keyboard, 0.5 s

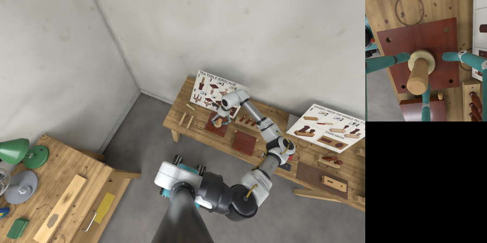R 272 1036 407, 0 100 -5, 90 2 44, 66, tips 0 -39 199, 34 20 199, -34 20 199. Base. Camera 1982, 0 93 36, 100 0 0

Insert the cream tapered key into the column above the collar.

> a2 r61 w2 i2 e6 x33 thumb 0 14 -2 index -15 -9 -2 middle 15 -8 -2
